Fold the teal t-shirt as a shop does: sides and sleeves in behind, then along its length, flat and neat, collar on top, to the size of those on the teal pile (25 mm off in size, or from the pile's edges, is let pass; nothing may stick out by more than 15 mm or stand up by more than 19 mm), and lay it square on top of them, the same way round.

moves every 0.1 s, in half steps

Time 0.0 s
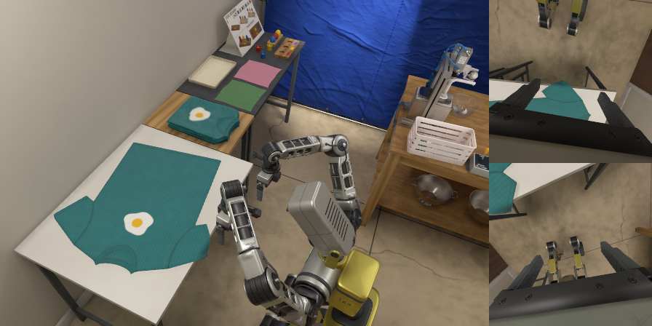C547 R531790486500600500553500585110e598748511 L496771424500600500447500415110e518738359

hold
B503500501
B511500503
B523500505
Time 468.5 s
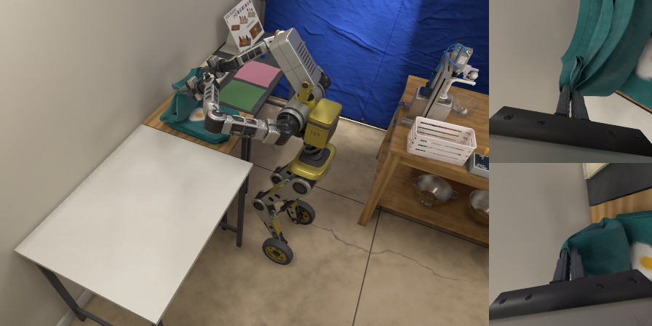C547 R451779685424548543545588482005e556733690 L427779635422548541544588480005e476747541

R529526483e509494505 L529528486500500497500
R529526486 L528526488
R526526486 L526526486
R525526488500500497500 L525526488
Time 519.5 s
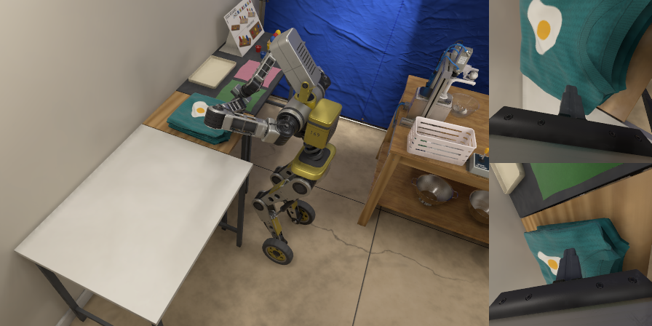C547 R490819665444579526571562465000e561741699 L471819621445579528571562466000e477745545

R493488499497498497500 L493488504498500496500
R487478502493498496500 L488478507501500490500
R483468503489496495500 L485470508502500486500
R482464505486496495500 L482464508504502484500
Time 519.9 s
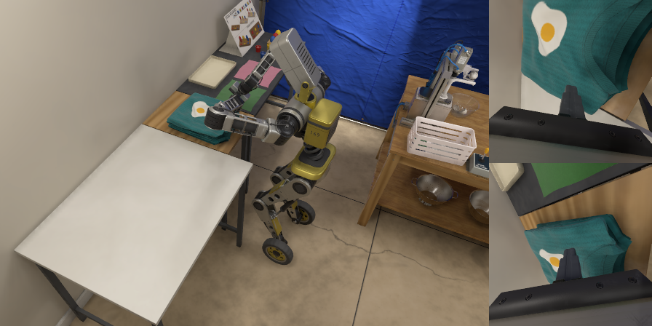C547 R488815665446582521573558464000e563739700 L469815622450582529574558466000e477743542

R478458506484496493500 L479458511505502483500
R475454504483494492500 L478454512506504481500
R472450504480494492500 L476450513508504480500
R473448505480494492500 L476448513506504479500
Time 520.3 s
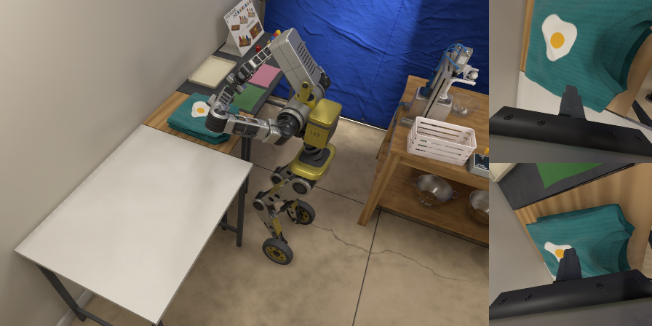C547 R483805666450586508577549459000e567738701 L465805625462586534581549466000e479742536

R473448505478494491500 L475448515506504479500e505490489
R473448505478494491500 L475448515506504479500
R473450505480494492500 L475450512506504479500
R475454504481494494500 L478452512506504479500
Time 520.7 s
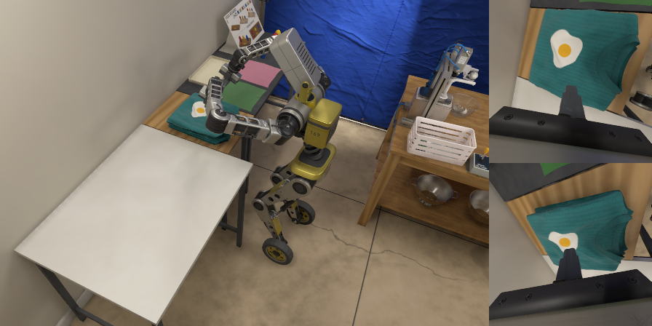C547 R477794667456589493582537456000e566739702 L459794628477589539586537466000e479741534

R477456504481494494500 L481456512506504481500
R480460503483494495500 L482460510507504484500
R483466503486496495500 L483466509504504487500
R484472502489496495500 L488472507504502490500
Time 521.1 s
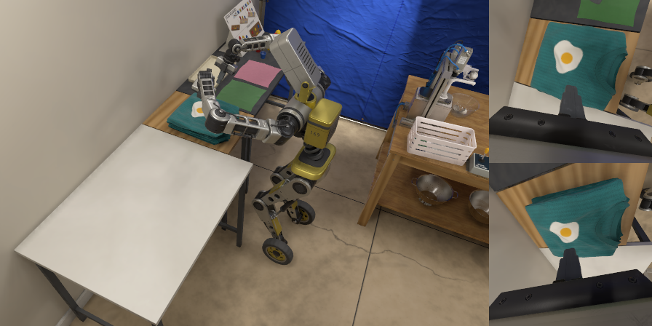C547 R473785667460589480585528455000e563741700 L455785630490590543589527464000e479741536

R492484500 L493484504503500494500
hold
hold
L500500500500500500500
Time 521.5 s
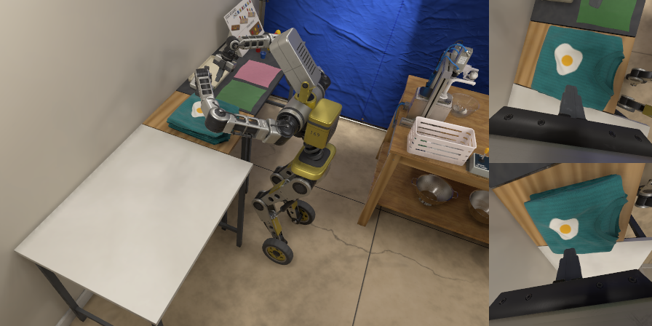C547 R472783667462589477586525456000e562741699 L455783630492589544590525465000e479741537

R499502501
R490508505504502504500
R480516509509504505500
R473522511512504508500
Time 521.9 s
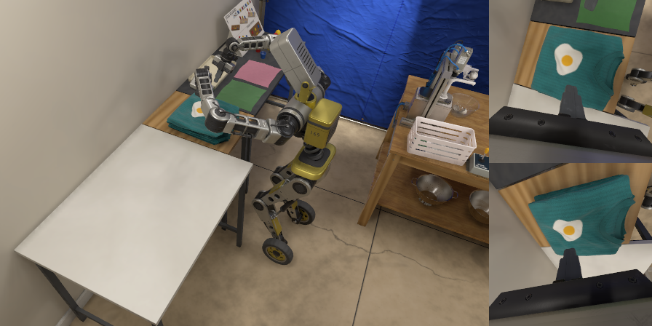C547 R469785669459589481585529455000e561741699 L455783630492589544590525465000e479741537

R468524511513504509500e488496489
R466526512514504511500
R462526514516506512500
R459532514517506514500
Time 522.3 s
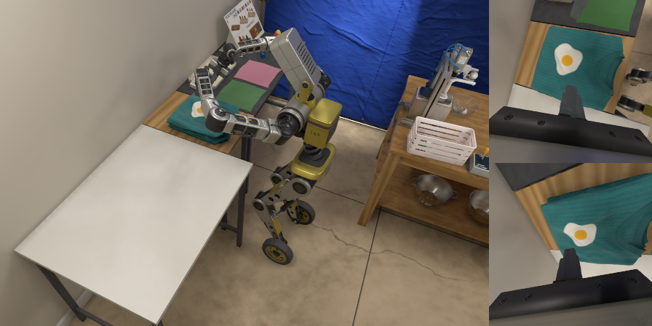C547 R461791671451587492580541456000e558741696 L455783630492589544590525465000e479741537

R457534517519506515500
R455536518520506513500
R455536518520508513500
R454534517520508516500
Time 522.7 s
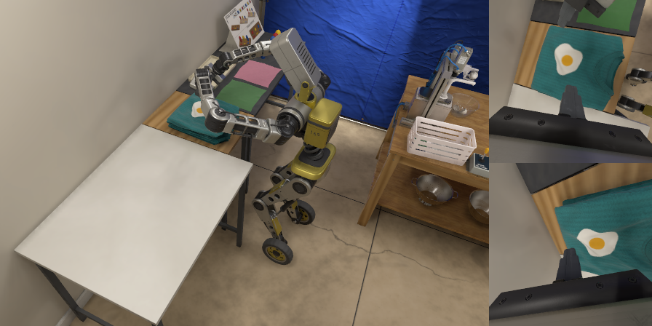C547 R452799675443582507573555460000e553744692 L454783630492589544590525465000e479741537

R454534517520506516500
R455534518519506515500
R457534517520506513500
R460530517520506513500
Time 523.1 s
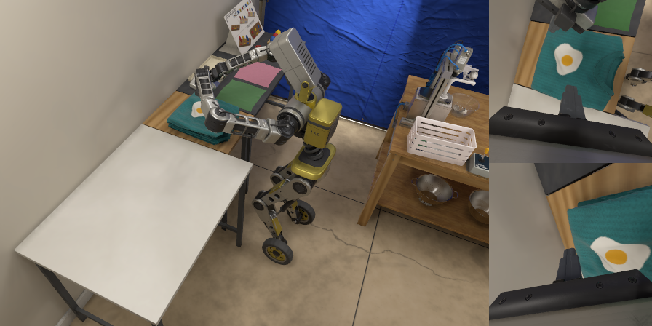C547 R442806679435573521565568466000e546747686 L454783630492589544590525465000e479741537

R462528514517506514500
R465524514516506512500
R469522512513504509500
R473520511512504508500
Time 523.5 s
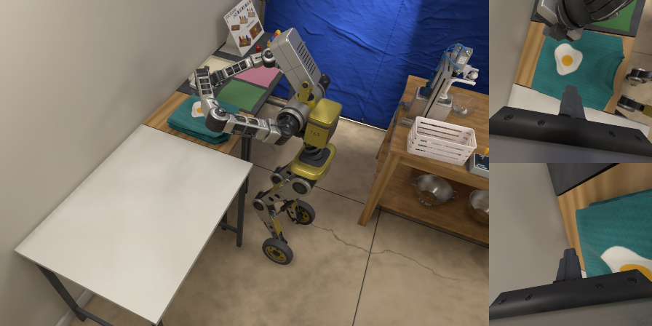C547 R435811682431565531558576471000e541753680 L454783630492589544590525465000e479741537

R479518508509504508500
R486520503506502505500
R496524502
R500534500e499528501
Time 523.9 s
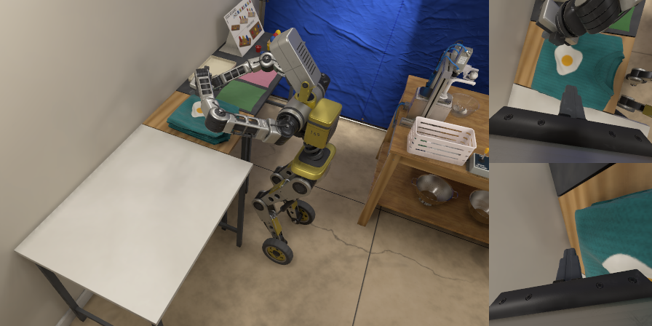C547 R433816682429562534556579473000e539757677 L455783630492589544590525465000e479741537

R501540501
R500542503
R500540500
R501536499
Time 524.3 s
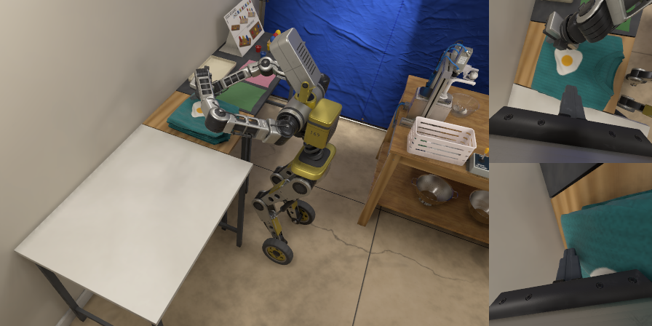C547 R433825682429562534556579473000e538764677 L454783630492589544590525465000e479741537

R500528500
R500516500
R500504500
R500486500
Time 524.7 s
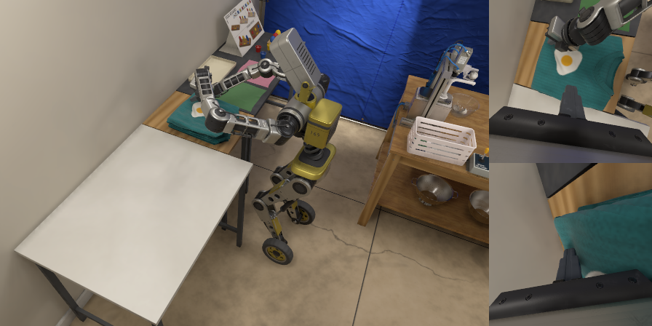C547 R433827682429561534555579473000e538766676 L455783630492589544590525465000e479741537

R500468500
R500456500
R501456499
R511470491499500499500
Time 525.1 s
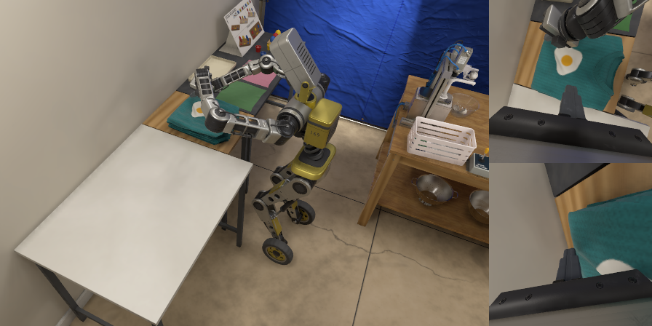C547 R433818682429562534556579473000e538761677 L455783630492589544590525465000e479741537

R525486482498500496500
R529492478498500496500
R528494479498500496500
R517504485
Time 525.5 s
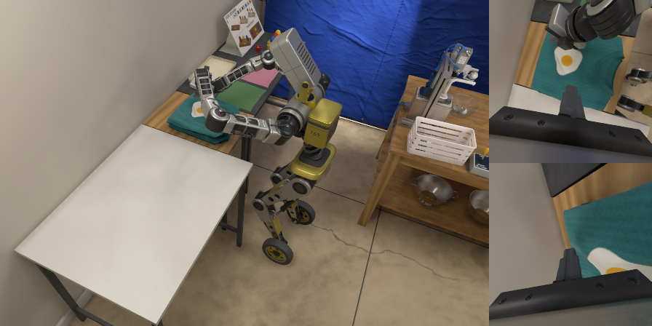C547 R439817678431564533558577472000e541756680 L455783630492589544590525465000e479741537

R505516494
R500526500
R500530500
R500532500
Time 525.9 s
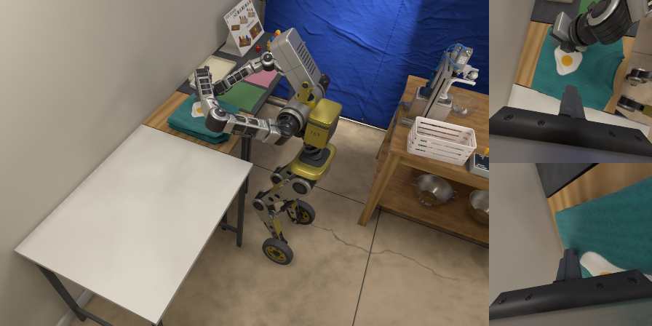C547 R439822677431564533558577472000e540758680 L454783630492589544590525465000e479741537

R500530500
R500526500
R500520500
R500512500
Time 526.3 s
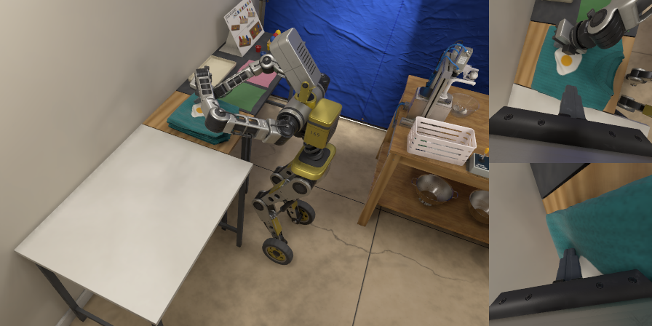C547 R439827678431564533558577472000e540762680 L455783630492589544590525465000e479741537

R500504500
R500484500
R500468500
R500458500
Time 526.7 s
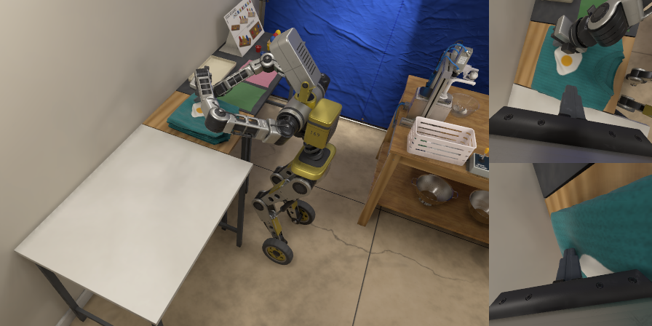C547 R439823677431564533558577472000e540760680 L454783630492589544590525465000e479741537

R501458499
R511470488499500499500e504470501
R521484478498500496500
R525492474498500496500 L500500500
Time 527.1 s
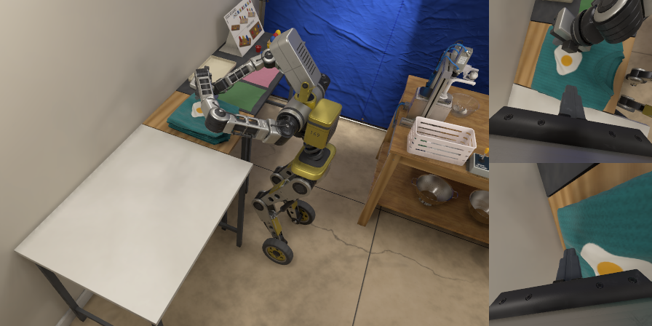C547 R442817674432566533559575472000e541754681 L454783630492589544590525465000e479741537

R525496477498502496500
R515504484
R504516493499500499500
R500526500
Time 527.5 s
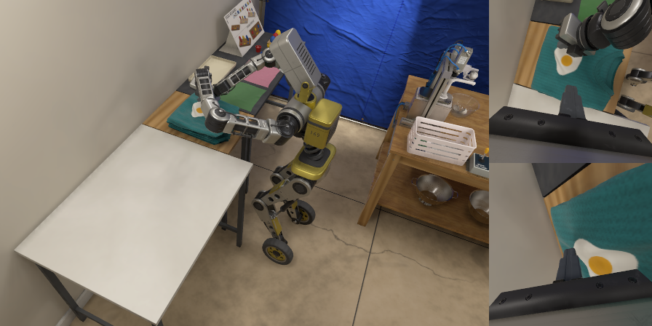C547 R445819672433567533560574471000e542753681 L454783630492589544590525465000e479741537

R500530500
R500530500
R500530500
R500526500
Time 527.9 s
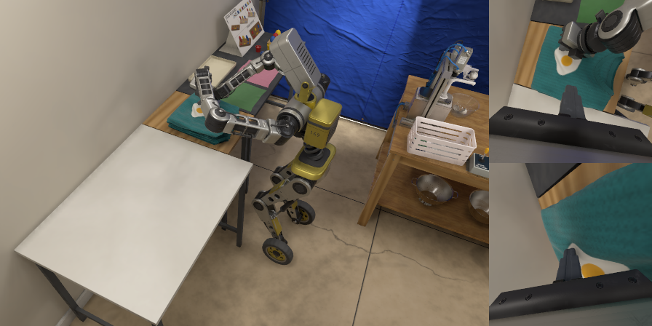C547 R445825672433567532560574471000e541757681 L454783630492589544590525465000e479741537

R500520500
R500512500
R500502500
R500484500
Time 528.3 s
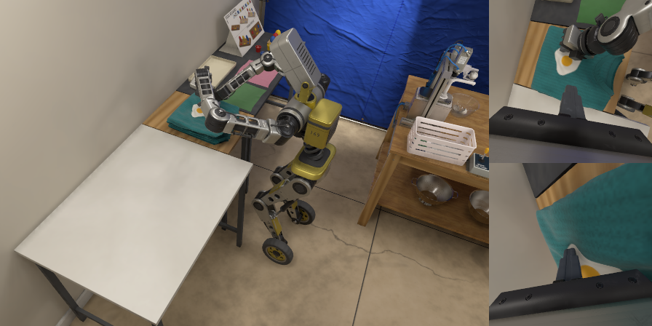C547 R445827671433567532560574471000e540759681 L455783630492589544590525465000e479741537

R500468500
R500458500
R503458500
R517470499500500497500
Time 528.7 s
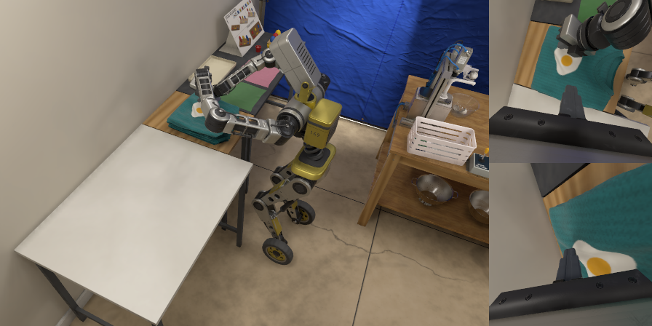C547 R445818672433567532560574471000e542754682 L454783630492589544590525465000e479741537

R532486498498500496500
R541492497498500496500
R539494496e518476516
R524504498499500499500
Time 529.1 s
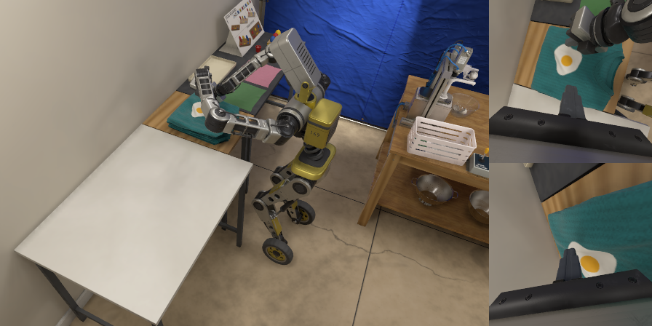C547 R453817671435569532562573470000e546749686 L455783630492589544590525465000e479741537

R508516500
R501526501
R500530500
R500532500
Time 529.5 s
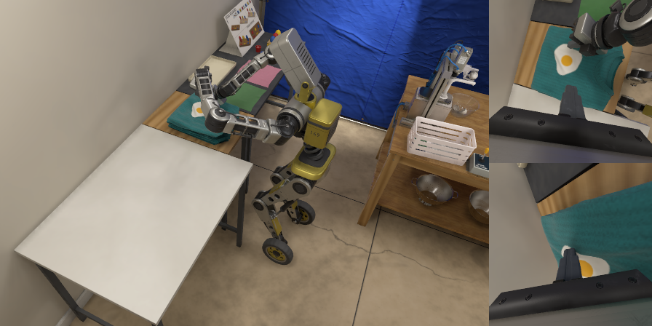C547 R454822671435569531562572470000e545751686 L454783630492589544590525465000e479741537

R500528500
R500516500
hold
hold
R500510500
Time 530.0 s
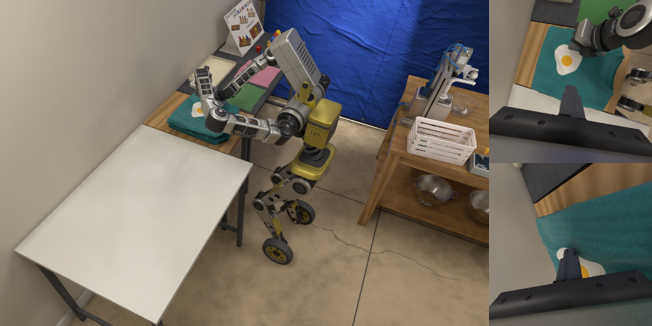C547 R454825671435569531562572470000e545753686 L455783630492589544590525465000e479741537

R500516500
R500514500
R500502500
R500484500
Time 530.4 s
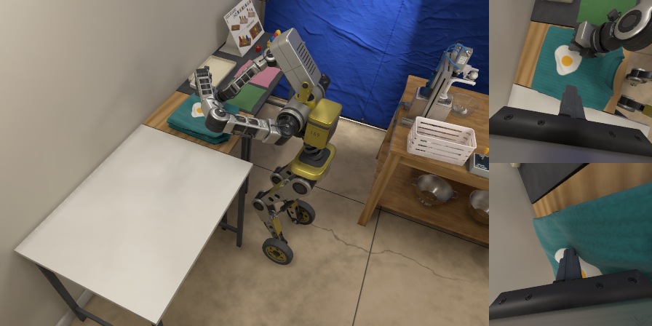C547 R454827671435569532562572470000e544755686 L455783630492589544590525465000e479741537

R500468500
R499458499
R499456504
R502470527e514476511
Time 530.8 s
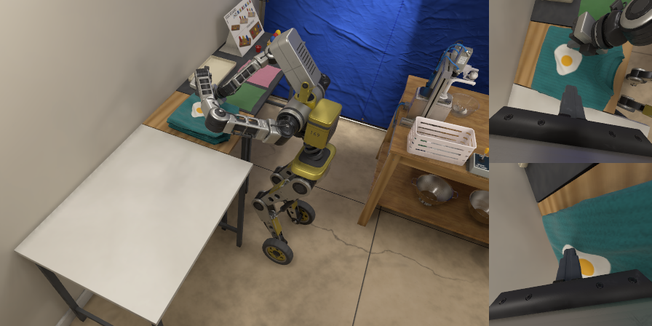C547 R454819671435569531562572470000e546750686 L454783630492589544590525465000e479741537

R506484552
R508494565
R506496561
R504504537
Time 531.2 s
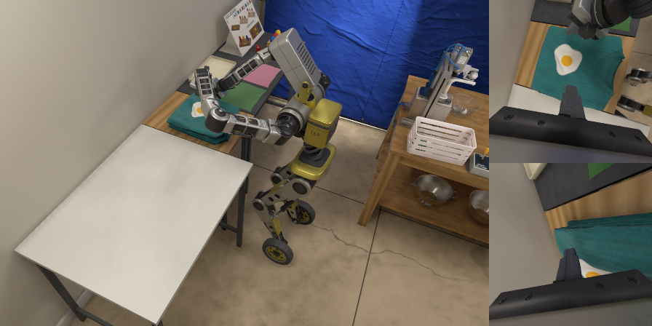C547 R455817683435569531562572470000e551749692 L455783630492589544590525465000e479741537

R502514513
R500526500
R500530500
R500532500
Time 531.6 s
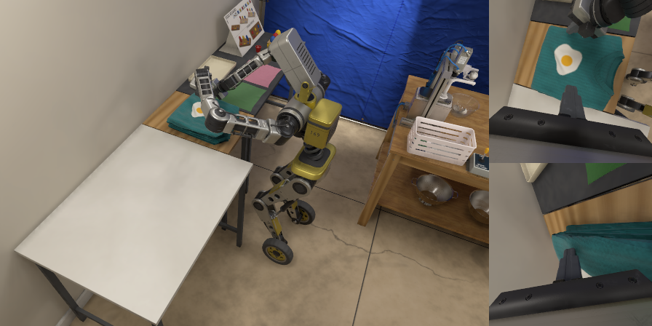C547 R455821684435569531562572470000e550751693 L454783630492589544590525465000e479741537

R500530500
R500526500
R500522500
R500512500
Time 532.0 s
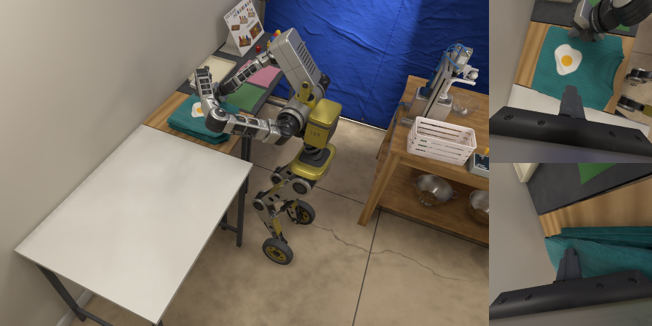C547 R455827684435569531562572470000e549755692 L454783630492589544590525465000e479741537

R500502500
R500484500
R500466500
R500456500e507466498
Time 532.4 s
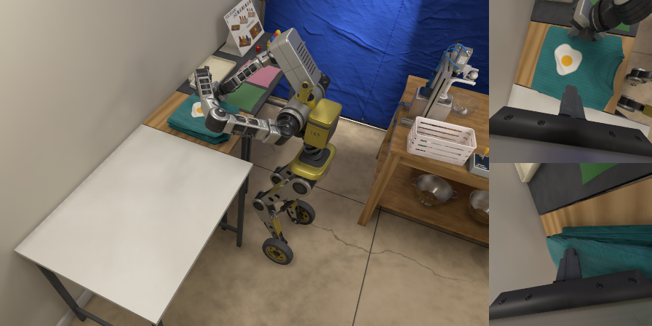C547 R455824684435569531562572470000e550753693 L454783630492589544590525465000e479741537

R504456498
R517472491500500497500
R533486485498500496500
R542492482498500496500
